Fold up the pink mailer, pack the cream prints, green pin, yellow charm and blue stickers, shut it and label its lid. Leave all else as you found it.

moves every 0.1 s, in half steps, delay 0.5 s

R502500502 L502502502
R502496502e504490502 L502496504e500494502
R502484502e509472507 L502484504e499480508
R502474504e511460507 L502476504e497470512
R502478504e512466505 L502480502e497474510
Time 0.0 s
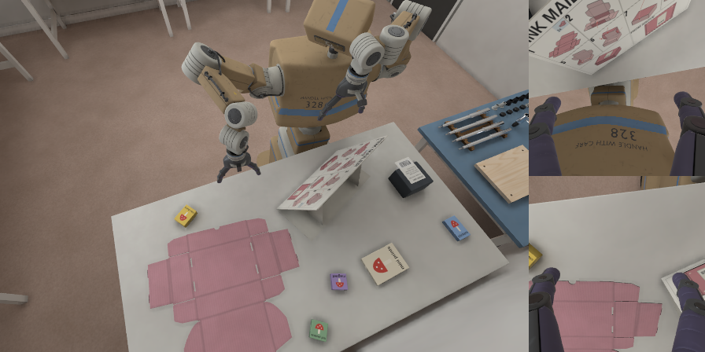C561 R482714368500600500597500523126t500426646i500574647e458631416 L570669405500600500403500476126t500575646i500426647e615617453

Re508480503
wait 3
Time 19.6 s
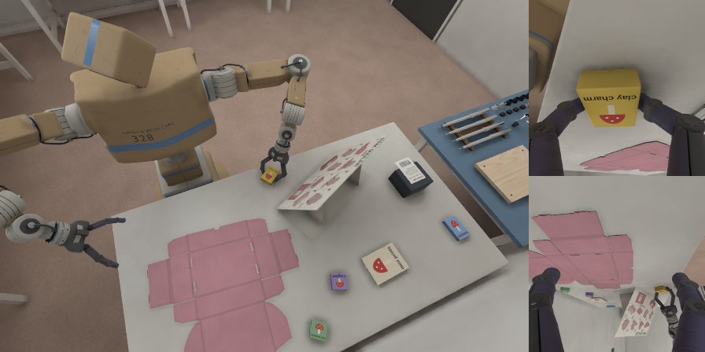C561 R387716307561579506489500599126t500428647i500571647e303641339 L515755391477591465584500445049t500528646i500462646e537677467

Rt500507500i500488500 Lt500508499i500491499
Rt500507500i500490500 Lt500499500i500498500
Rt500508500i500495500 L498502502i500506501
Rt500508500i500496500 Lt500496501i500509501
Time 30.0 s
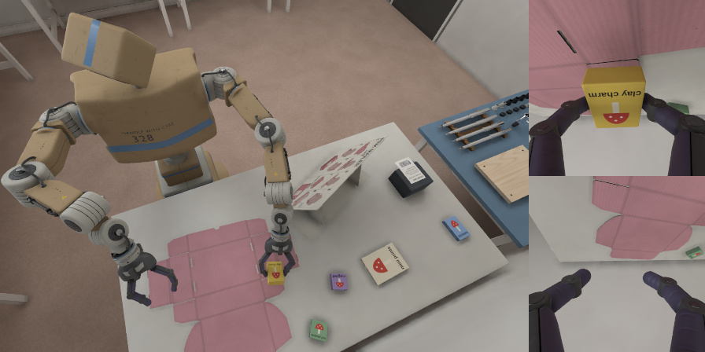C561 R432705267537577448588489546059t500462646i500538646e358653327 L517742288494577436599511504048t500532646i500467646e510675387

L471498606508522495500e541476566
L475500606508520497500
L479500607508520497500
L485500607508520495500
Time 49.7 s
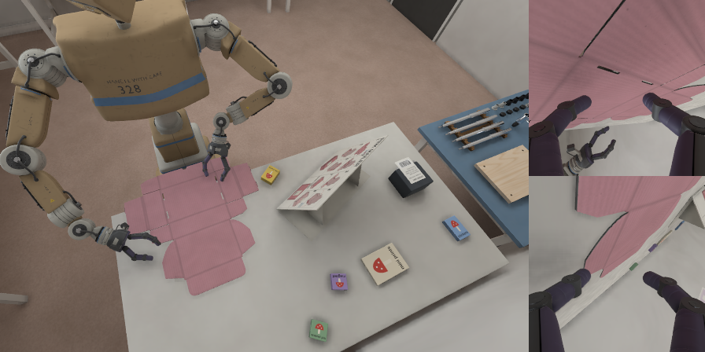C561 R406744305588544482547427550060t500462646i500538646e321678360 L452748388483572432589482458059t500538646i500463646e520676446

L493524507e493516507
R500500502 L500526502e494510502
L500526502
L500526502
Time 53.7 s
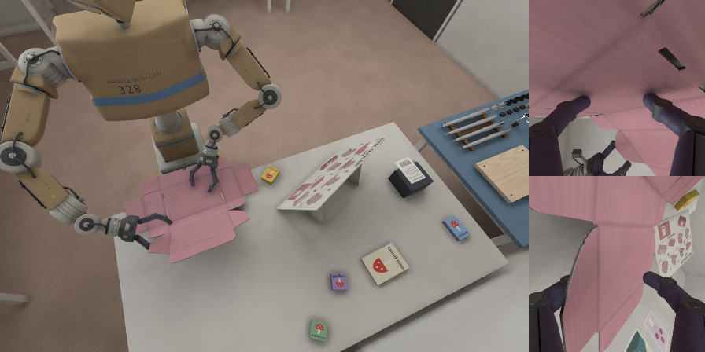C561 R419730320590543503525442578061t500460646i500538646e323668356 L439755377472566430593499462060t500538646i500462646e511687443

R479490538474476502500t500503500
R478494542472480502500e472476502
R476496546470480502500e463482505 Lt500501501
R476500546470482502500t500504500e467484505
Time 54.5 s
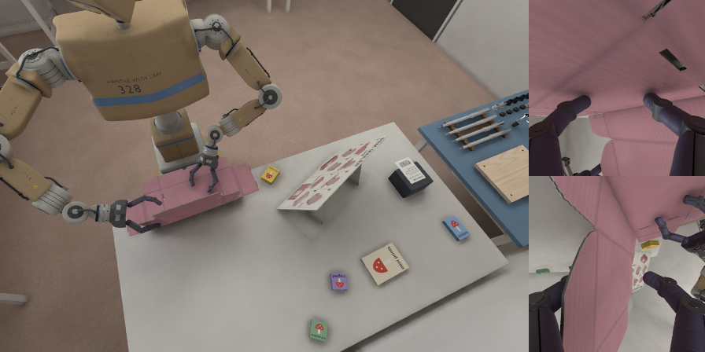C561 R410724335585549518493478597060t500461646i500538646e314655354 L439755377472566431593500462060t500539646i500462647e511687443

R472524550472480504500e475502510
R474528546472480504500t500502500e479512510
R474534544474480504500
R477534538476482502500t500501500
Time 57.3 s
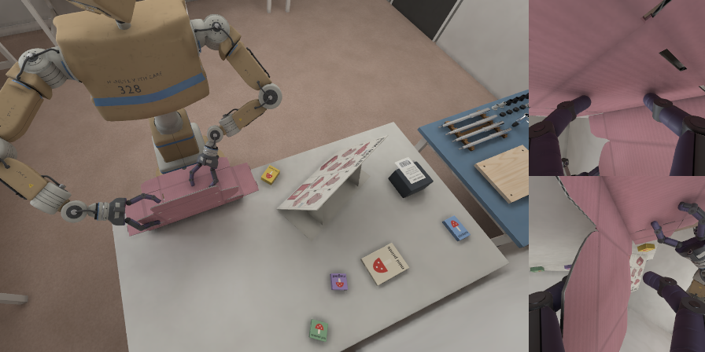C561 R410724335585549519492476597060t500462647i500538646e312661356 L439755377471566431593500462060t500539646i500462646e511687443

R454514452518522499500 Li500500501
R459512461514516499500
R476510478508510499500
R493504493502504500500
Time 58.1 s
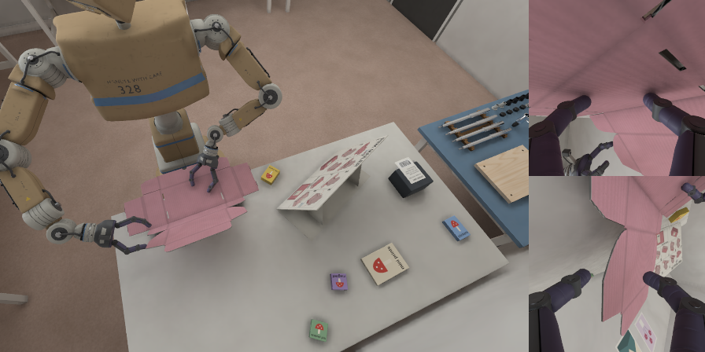C561 R401729314590544506521445581060t500462646i500538646e314669357 L439755377471566431593500462060t500539646i500462647e511687443

Li500499501
R502500502
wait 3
R503516510501494510500
R507532519500488520500 Li500499500
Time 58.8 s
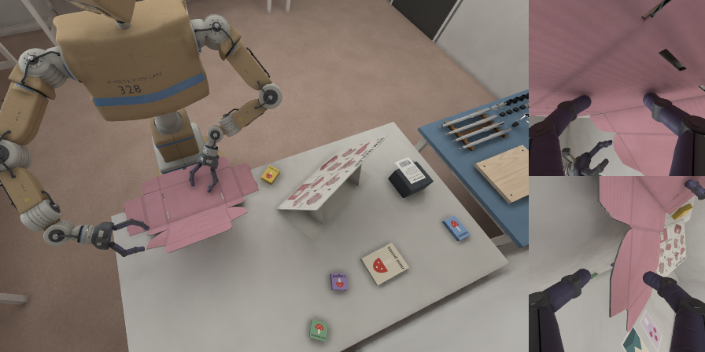C561 R400730313590544505523444580060t500462646i500538646e314669358 L439755377471566431592500462060t500539646i500462647e511687443

R508538523500486526500
R508540525502486528500
R508542525502486528500 Lt500501500
R510540525502486528500
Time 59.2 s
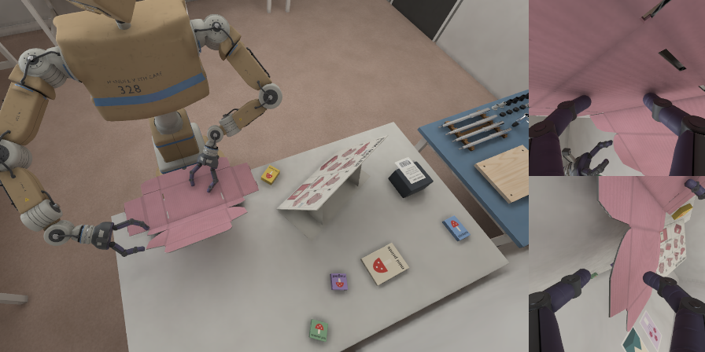C561 R401729313590544505523444580060t500462646i500538646e314669357 L439755377471566431592500462060t500539646i500462647e511687443

R508536527500486528500
R503534532500486526500 Li500499501
R497528532501490518500
R494520528
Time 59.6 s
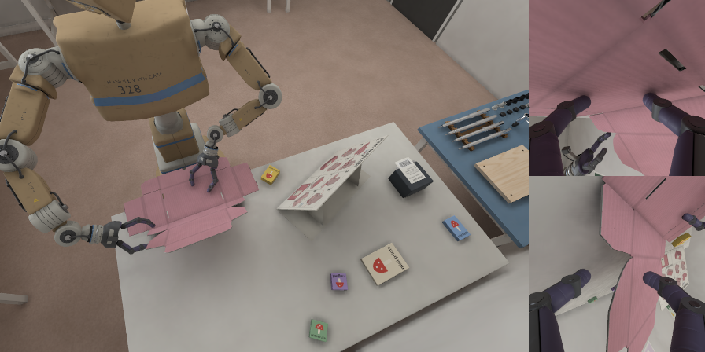C561 R402737318580558514524447581060t500462646i500538646e322666355 L439755377472566431593500462060t500538646i500462646e511687443

R490516525
R490514525
R487498533498500498500e456484500
R484480545494500498500
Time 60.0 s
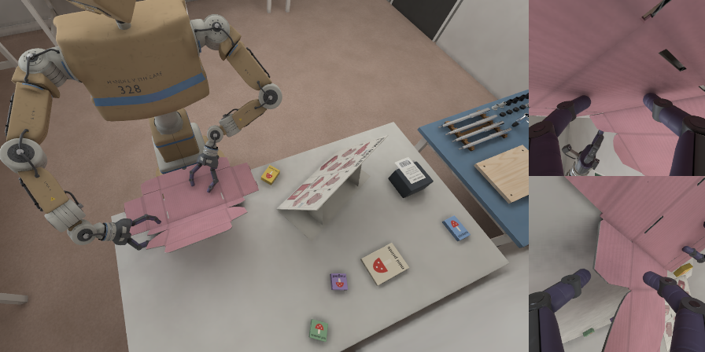C561 R403746324565572522526451583060t500462646i500538646e333664354 L439755377472566431593500462060t500539646i500462646e511687443

R485470555490500497500
R495468560488500495500
R511470563488500495500
R527476562490498497500t500501500
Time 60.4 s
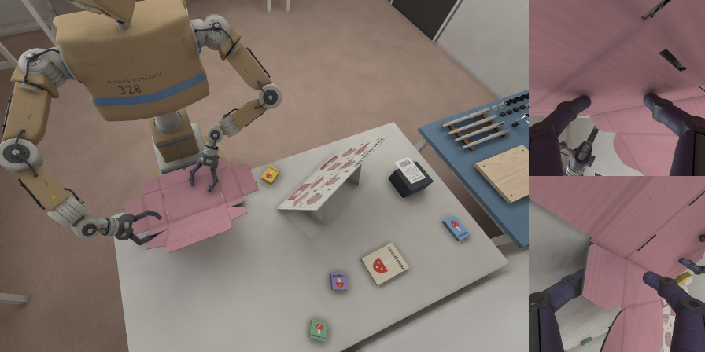C561 R401749331563574523526452584060t500462646i500538646e329665354 L439755377471566431592500462060t500539646i500462646e511687443

R544482552494498498500t500501501
R553490540t500502501
R562500529500502500500
R565508515500504500500
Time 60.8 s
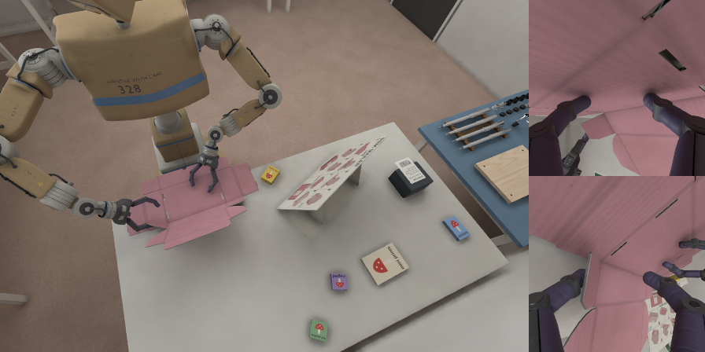C561 R400743342565575517525459588061t500460646i500538646e315659354 L439755377471566431592500462060t500539646i500462646e511687443

R564516501500506500500t500502500 Lt500500501
R563522489500508498500
R550526482500510498500
R532524482500508500500
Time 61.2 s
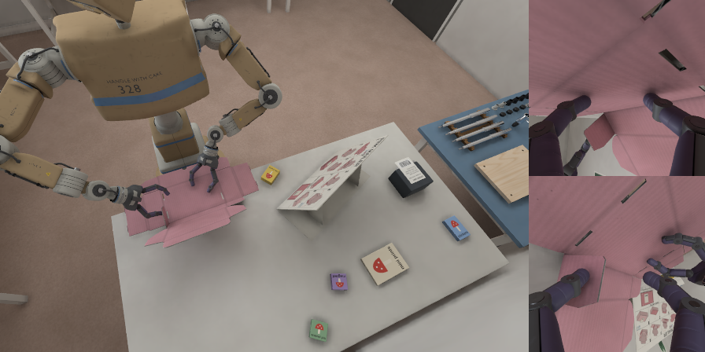C561 R410739352565575514525462589061t500460647i500538646e316658354 L439755377471566431592500462060t500539646i500462646e511687443

R504506498498502500500t500500499
R479486512498496500500e480482494
R454478518500492500500t500499499
R436478517500490500500 Lt500501500
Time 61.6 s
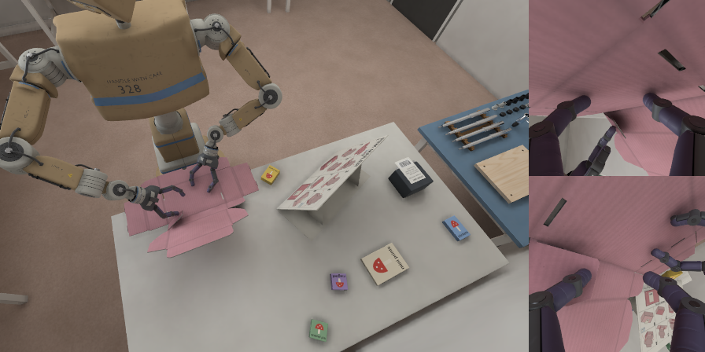C561 R423743351566574511529461588059t500462647i500538646e328663354 L439755377471566431592500462060t500538646i500462647e511687443

R427482506500492500500
R424490494500494500500
R431500482
R446506478
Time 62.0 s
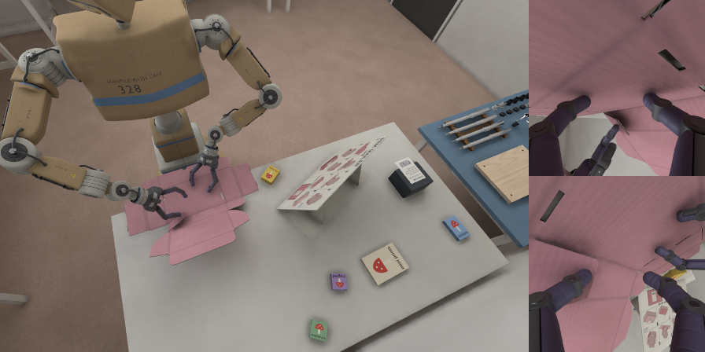C561 R423743351566574511529462588058t500463646i500538646e330663354 L439755377471566431593500462060t500538646i500462647e511687443

R469506485
hold
R498502500
hold
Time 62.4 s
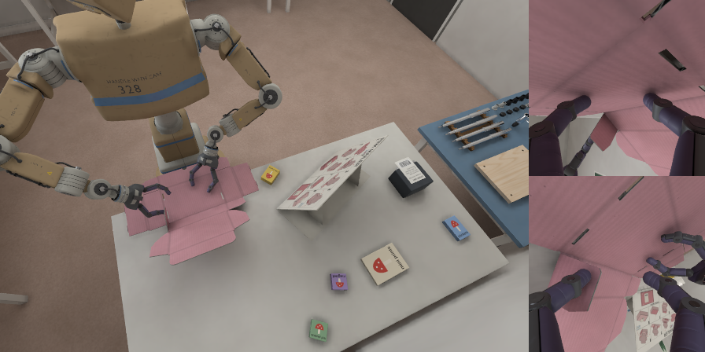C561 R407739351565574513525462589059t500462645i500538646e316659354 L439755377471566431592500462060t500539646i500462647e511687443

hold
R490508519488496497500 L502508504
R479512540476490496500e465502511 L500500500502502498500
R478510554470488494500e463502513 L501490482508506495500t500501501
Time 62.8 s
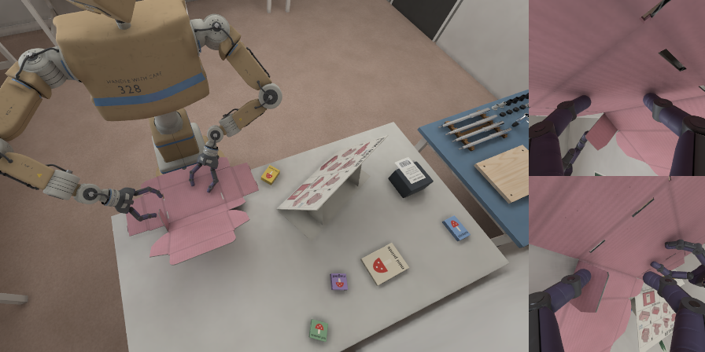C561 R401740348565574514524462589059t500462645i500538646e311658355 L439755377471566431592500462060t500539646i500462647e511687443

R483508559468488493500 L507480460515512491500
R489508563468486493500 L512478447519514488500t500499500i500501500
R495506566468486493500 L515486445523516488500
R500506568468486493500 L515496445527516486500
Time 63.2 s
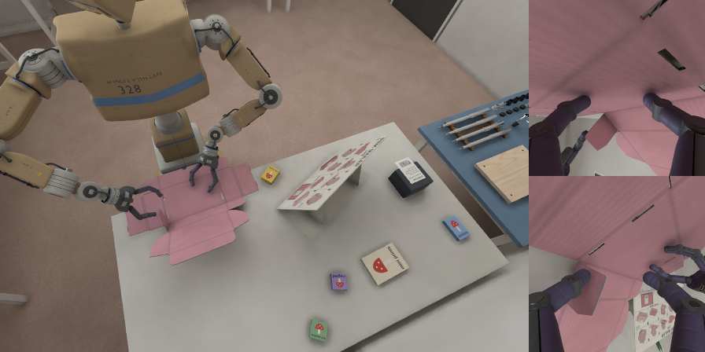C561 R400741351566575511522467592059t500462645i500538646e309658356 L439755377471567431592500462060t500538646i500462647e511687443

R505508567470484494500 L512506455525514488500
R507510567471484492500 L506516474515508493500
R511512565469484491500 L503522492506504496500
R511514561469486491500e506562525 L500522502
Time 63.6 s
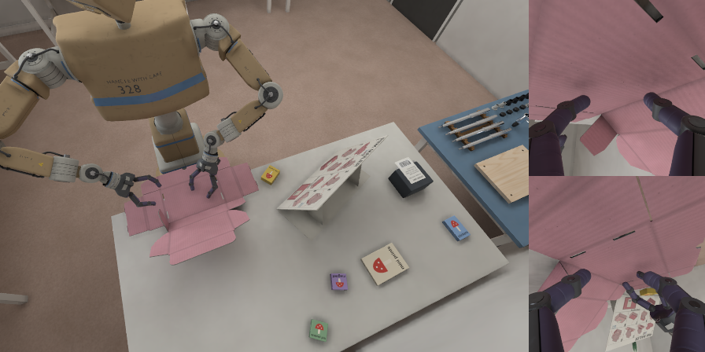C561 R397742363568573500511490599059t500462645i500538646e302660359 L440751368471575441589499454061t500539647i500461647e510679435

R513516557469486491500 L500518502
R514520553467486491500 L502518502
R512522549467488491500
R513526543466488493500
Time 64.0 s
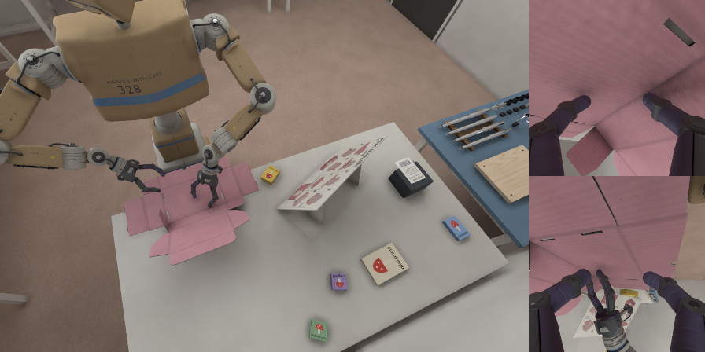C561 R398744378572569492499512599059t500462645i500538646e300669362 L442753360471585455585500447060t500538646i500462647e504672424

R513528535466490493500 L500518504t500501500
R514528531464490493500
R514526525464492493500
R514524519464492495500
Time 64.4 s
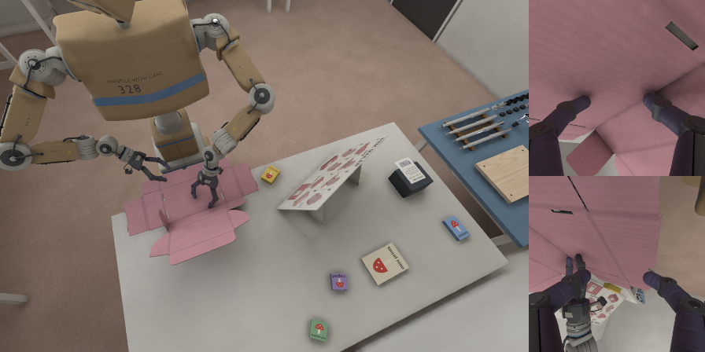C561 R402747390577562485489536593059t500462645i500538646e302683369 L442754360471584455584500446060t500538646i500462646e503673424

R515522509466494495500
R515514489478498496500
R516504471e515496483
R517500463
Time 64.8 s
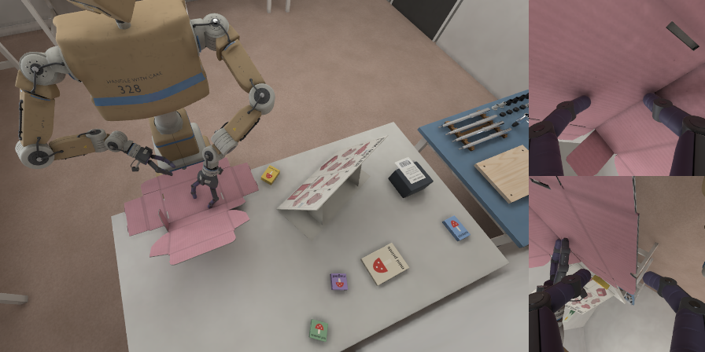C561 R405752397581554477484558580059t500462645i500538646e305697380 L442754360471584455584500446060t500539646i500462646e503673424

R517498463
R510482473504502500500
R503464484508504499500 Lt500500501
R501454488512506499500
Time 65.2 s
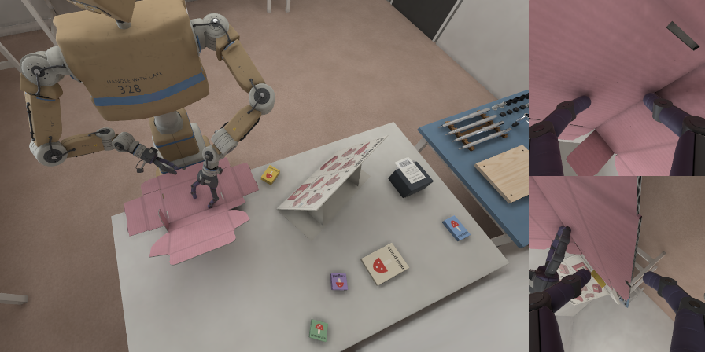C561 R408755396583547470483572567059t500462645i500538646e309704387 L442754360471584455584500446060t500539646i500462646e503673424

R503454484514506497500t500499501
R506456480514508497500i500494500
R510460475514508497500i500490500 Li500499502
R513466465516508495500i500486500e505464464 Li500499503
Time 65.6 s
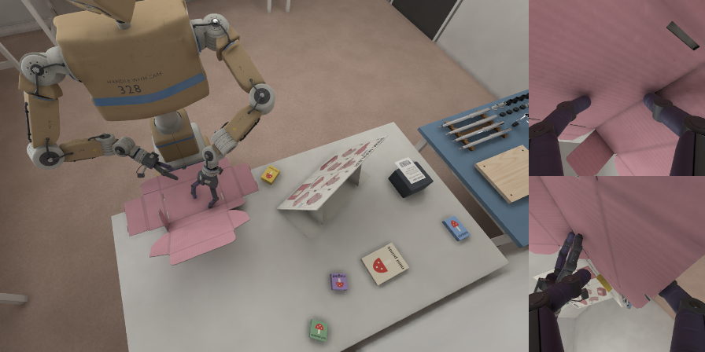C561 R411752390583547470484571568060t500462645i500539646e311701381 L442754360471584455584500446060t500539646i500462646e503673424

R515474459518510495500i500484500
R518482455518510495500i500482499 Li500498503
R520490453516510495500i500482499
R518500451516510497500i500482498
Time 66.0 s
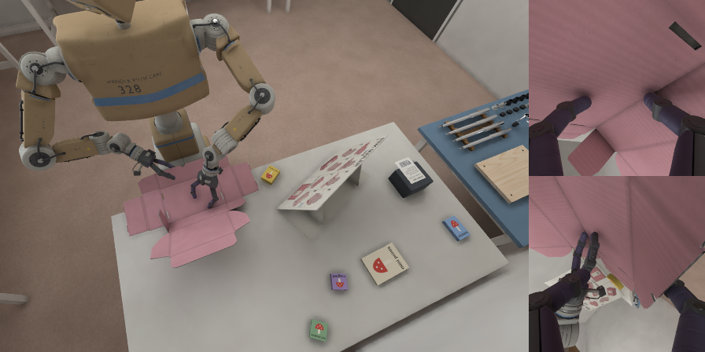C561 R411743386582550471488564576070t500461646i500548647e308697377 L442754360470584455584502446060t500539647i500463645e503673424

R516508453516510497500i500483498
R512514457514510497500i500485498 Li500497501
R509516465510508499500 Lt500499499
R500504496500502502500
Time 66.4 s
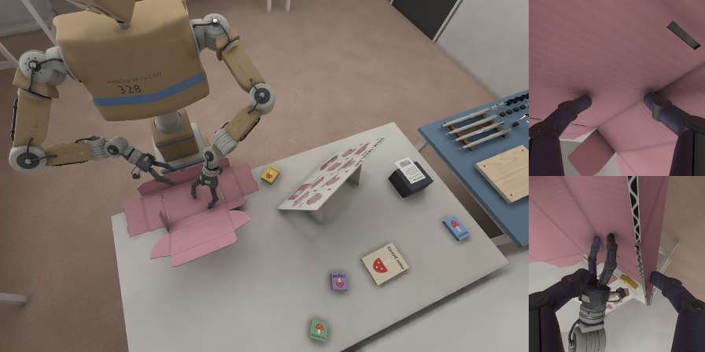C561 R414738377581551472495554584066t500461646i500544647e309689370 L442754360470584455584501446060t500539646i500463647e503673424

R490490529488494503500i500493499
R479494557478488504500i500496500e492524521 Lt500499500i500496501
R474504572474486504500i500499500e491544535
R474518572478488502500i500503501e492554546
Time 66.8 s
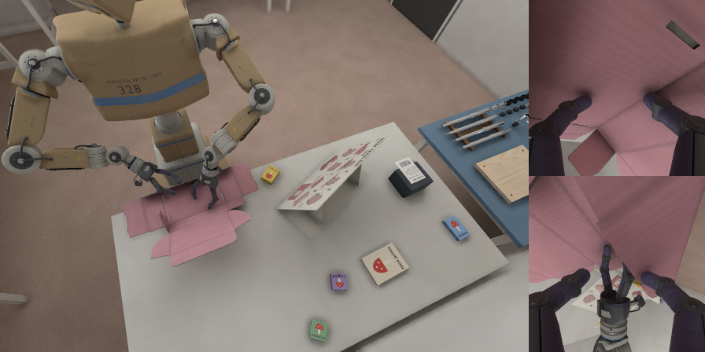C561 R417740368581552472502544590057t500461646i500534646e311685366 L442754360471584455584501446059t500539646i500463647e503673424

R479528560482492503500i500505501
R487522539i500508501 Li500496501
R495510514i500508501
Lt500499501
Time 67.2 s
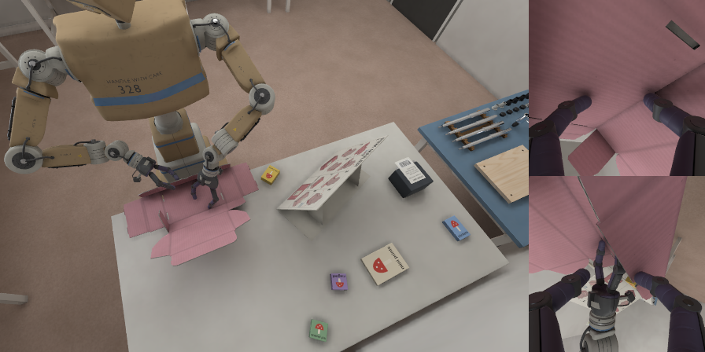C561 R414738376581551472496553585050t500461646i500528645e310686368 L442754360470584455584501446060t500539646i500463647e503673424

Li500496501
hold
Li500496501
R488500497500494502500
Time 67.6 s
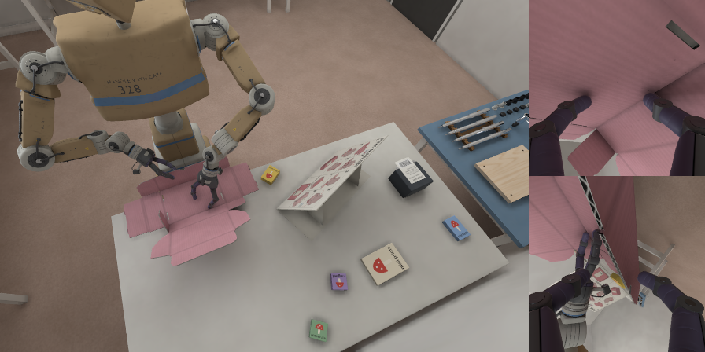C561 R411742386582550471491561579056t500461646i500533646e309696376 L442754360471584455584501446060t500539646i500463647e503673424

R467496489499488508500
R450496478499480512500
R440500467499472514500
R437510463501466514500e436402475
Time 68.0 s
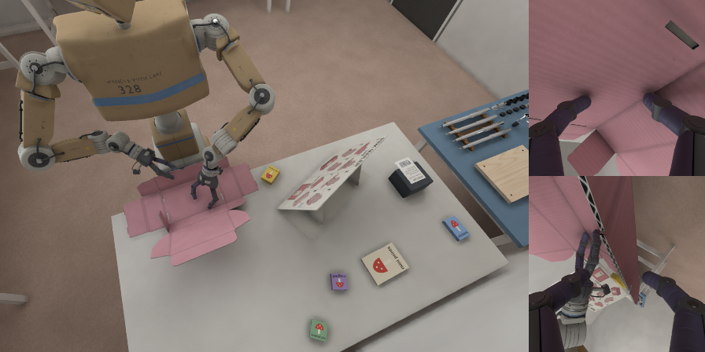C561 R411742386582550471491561579060t500461646i500537647e309696376 L442754360471584455585500447060t500538646i500462647e503673424

R437518461503464514500
R441524459503464512500 Lt500501500
R449524460503464512500 Li500495501
R457522460503464512500
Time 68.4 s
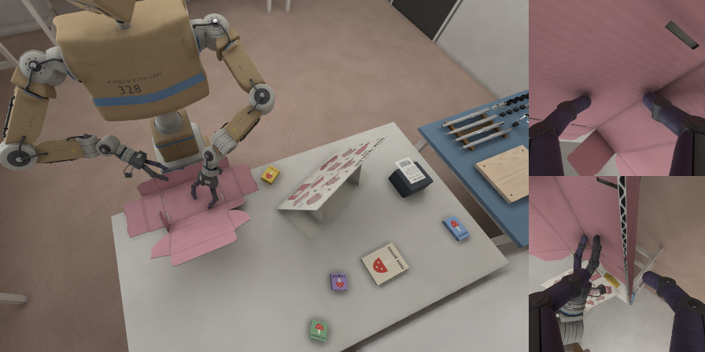C561 R403741383581554479479561576060t500461646i500538647e302687371 L442754360471584454585500447060t500538646i500462647e503673424

R467518459503466510500
R484506455501474508500
R504490452
R522478456
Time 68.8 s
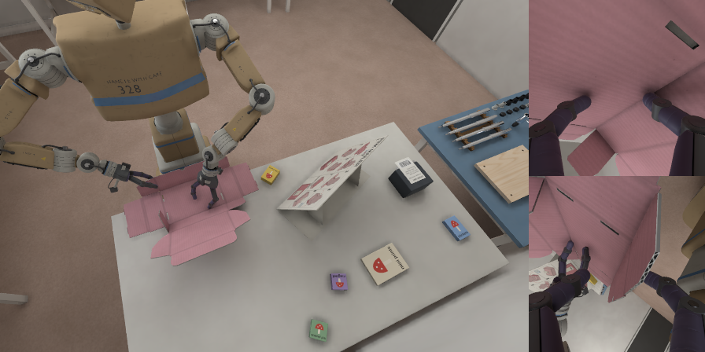C561 R390745375579562500455558568060t500461646i500538647e291669368 L442754360471584454585500447060t500538646i500462647e503673424

R536474457500498502500
R549474462
R560478475i500498499e552490474
R565484491i500497499e550492478
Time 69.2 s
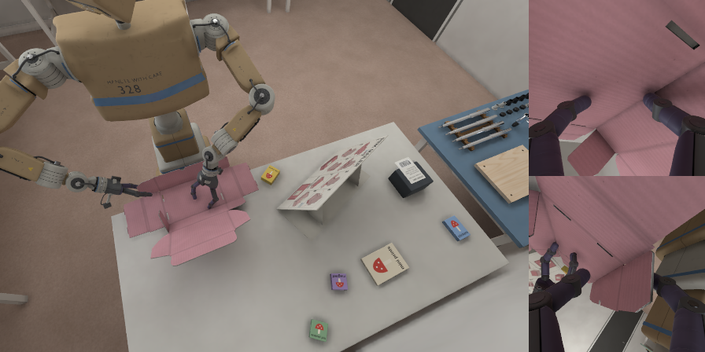C561 R384747366573566517438553558060t500461646i500538647e293662364 L442754360471584455585500447060t500538646i500462646e503673424

R568488506500498500500 Li500494501
R562496523500492500500
R557502537500482500500i500497500
R548508548500474500500
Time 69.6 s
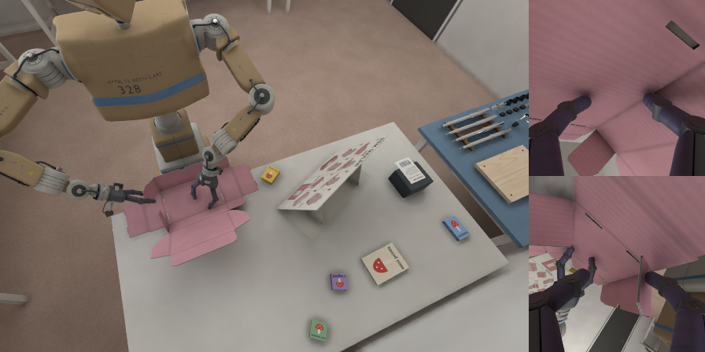C561 R393742357572567518437553557062t500461646i500540647e299660360 L442754360471584455585500447060t500538646i500462646e503673424

R538516555498472500500
R526520554498476500500
R514520549500478500500
R504512526
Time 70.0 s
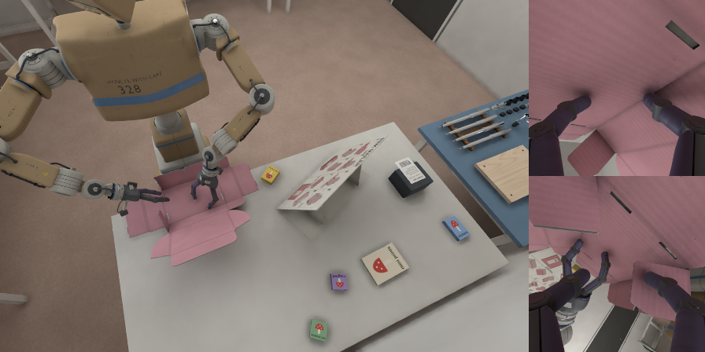C561 R406740359571567521434552555061t500461646i500538646e311659356 L442754360471584455585500447060t500538646i500462646e503673424

R497498492500504500500i500501500 Li500494501
R487486465500518500500
R474482448500528500500
R461484443500530500500i500502501
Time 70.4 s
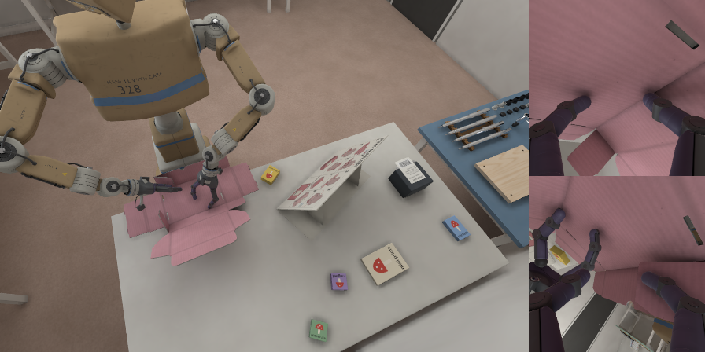C561 R414742369566567533426553542059t500461646i500536646e322662354 L442754360471584455585500447060t500538646i500462646e503673424

R446492445500528500500e439486511
R439498457500522498500i500501500
R440502473500512498500
R455506486500504500500
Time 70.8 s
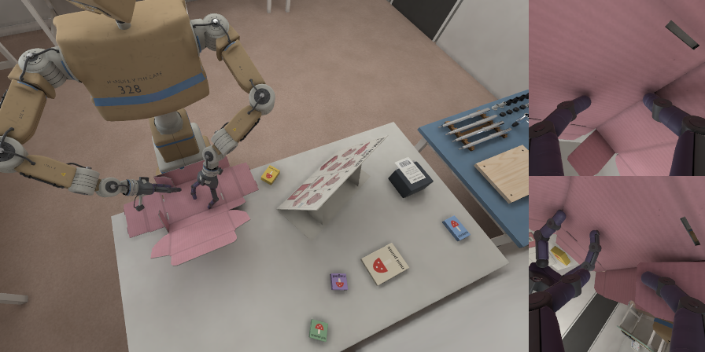C561 R412742367567567531427552545058t500461646i500536646e321661354 L442754360471584455585500447060t500538646i500462646e503673424

R478504494
Li500493501
hold
hold
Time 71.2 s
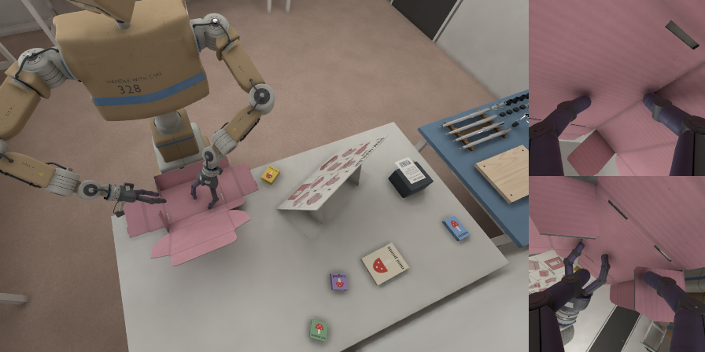C561 R401740356572567518437553557060t500461646i500538647e308659356 L442754360471584455585500447060t500538646i500462646e503673424

hold
R478504502508520495500 Lt500501500
R454508504517540491500
R441512507521550488500 Lt500502501
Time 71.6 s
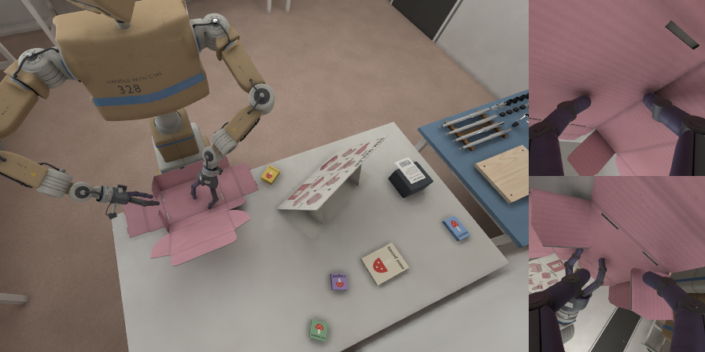C561 R396740354572567517438553558060t500461646i500538646e303658358 L442754360471584455585500447060t500538646i500462646e503673424

R443514507523554486500
R443518507523556486500 Li500493502
R445520510523556486500
R447522510523556484500
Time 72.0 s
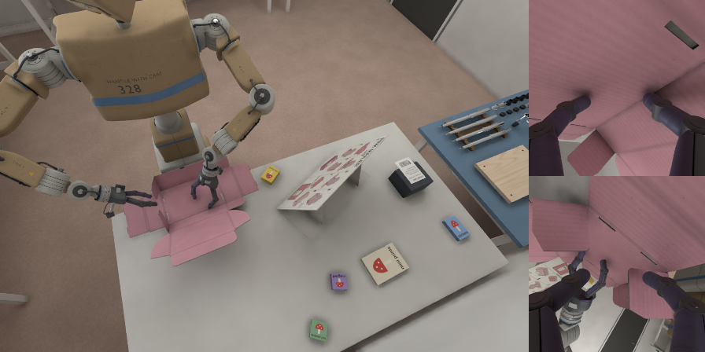C561 R393740354575565513445551566060t500461646i500538646e301659360 L442754360471584455585500447060t500538646i500462646e503673424

R449524510523558484500e473524536
R453524512521556486500
R453528514523556486500
R455530512523556486500 Lt500502500
